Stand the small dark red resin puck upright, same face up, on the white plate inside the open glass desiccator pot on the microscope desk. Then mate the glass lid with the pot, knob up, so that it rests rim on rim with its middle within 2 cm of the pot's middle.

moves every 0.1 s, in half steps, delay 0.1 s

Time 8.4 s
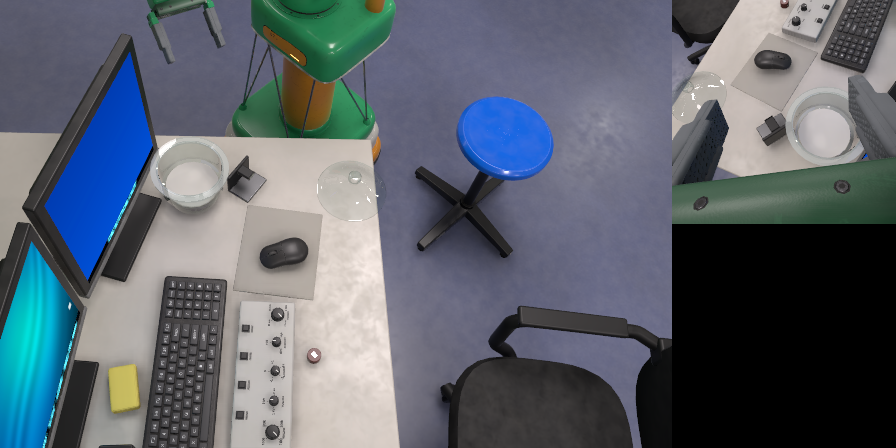C562 R455745472539558429415494448094e442676579

hold
R505504493
R510510484502500500500
R521522464504502501500
R532534444507504503500
R541542427507504503500
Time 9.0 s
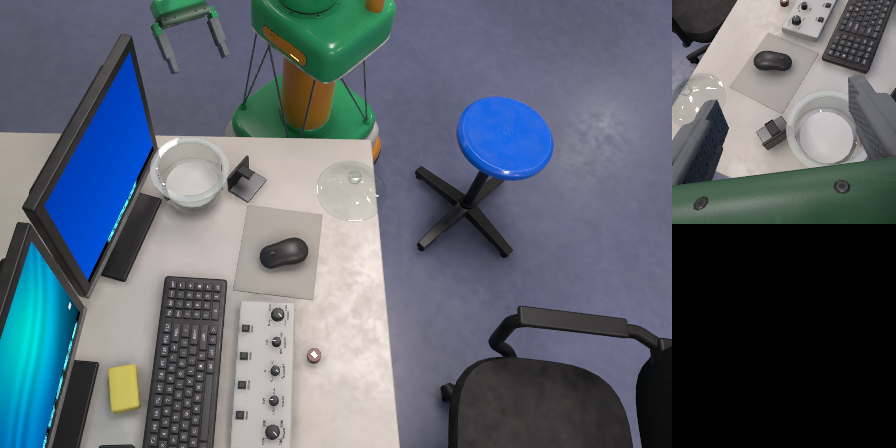C562 R458749466538560430414495449094e442676574

R548548418509504505495
R549552413511506504500
R551552413511506504493
R551552411509506505500
R549550411509508505494
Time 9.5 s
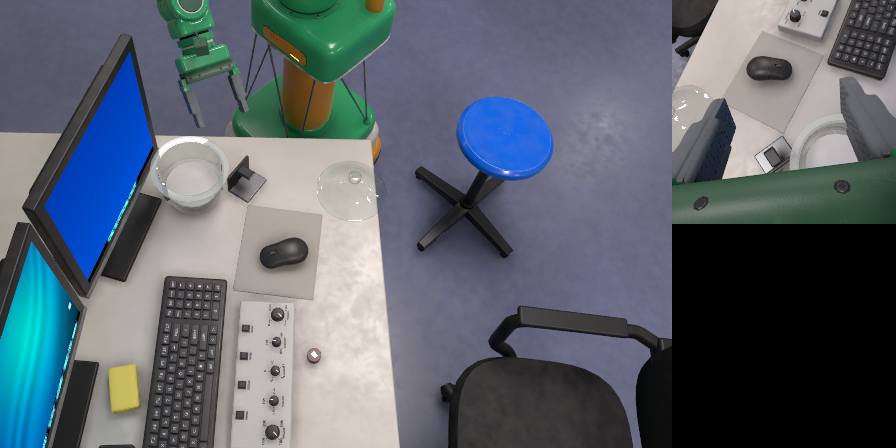C562 R471762443534568435413498451082e447677545

R549550411509508505500
R549550409509506507493
R549552411509506507500
R547552412509508505494
R547550412507508505500
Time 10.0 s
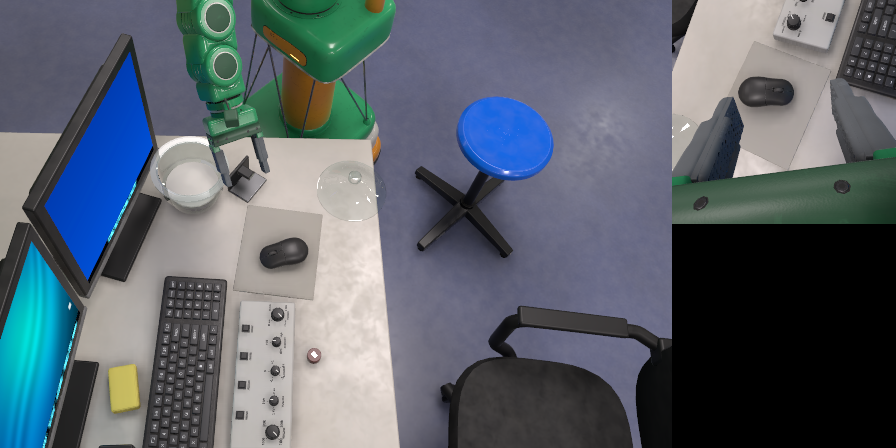C562 R484776419529576441411499455064e461680512

R547554414509506505493
R547552412509506505500
R545556412509506505494
R545554410507506505500e571552408
R545560414507506505500
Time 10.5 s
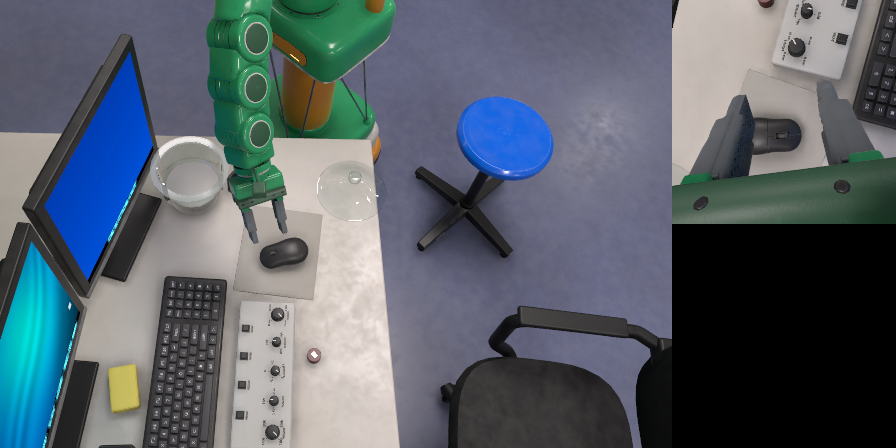C562 R496791395523582448409500459050e481689483

R543558414507508505500
R542562417507506505500
R540564421505504503500
R537562427502504502497
R531558438
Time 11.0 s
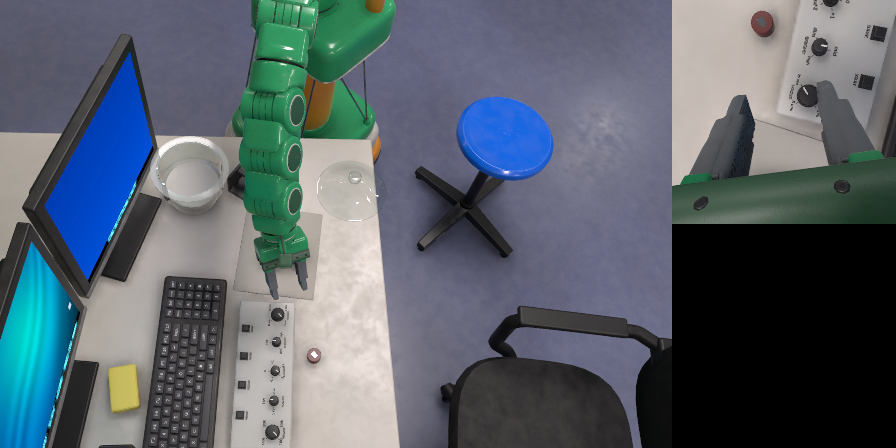C562 R508808373518587455407500463050e498707460

R521548452
R513536468
R507524481
R502514490
hold
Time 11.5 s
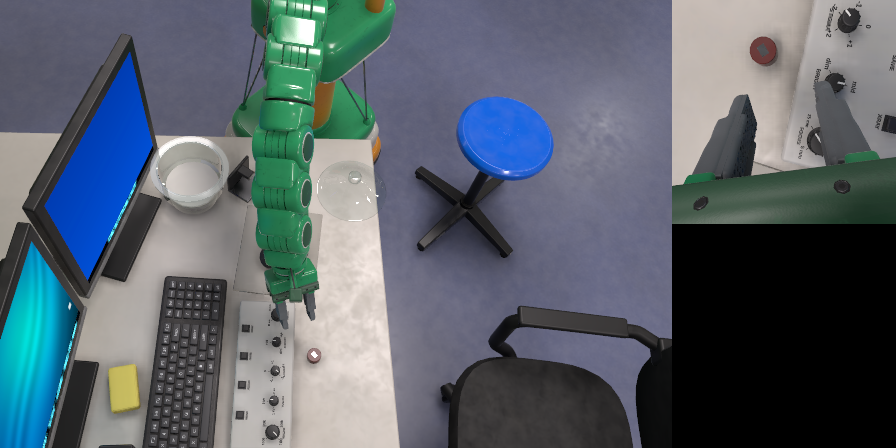C562 R512819364518587454407500464047e502722451

R500498498500500500500
R500498500
hold
R503504495500502500500
R511510490
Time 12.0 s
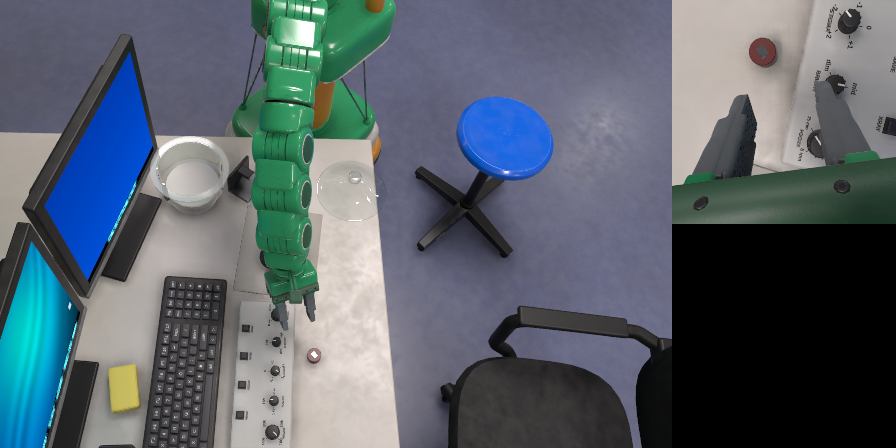C562 R512819363517587454407500464047e502722451

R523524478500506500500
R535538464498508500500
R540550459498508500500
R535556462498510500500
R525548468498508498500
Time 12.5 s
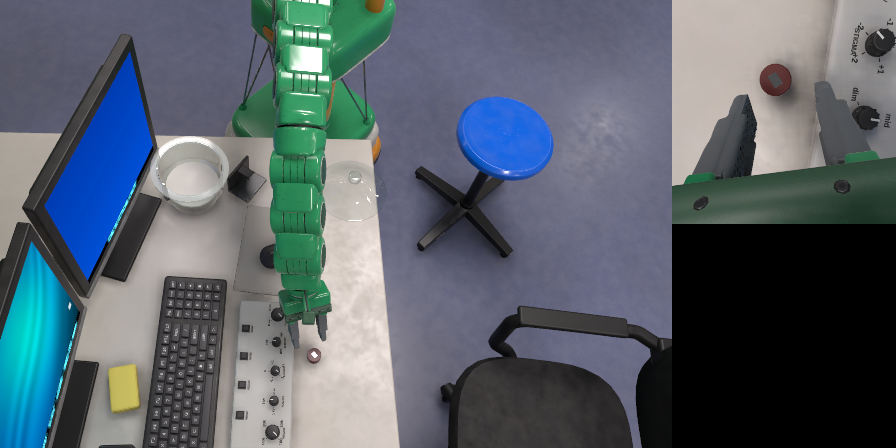C562 R519828355514587454405500470047e507733446

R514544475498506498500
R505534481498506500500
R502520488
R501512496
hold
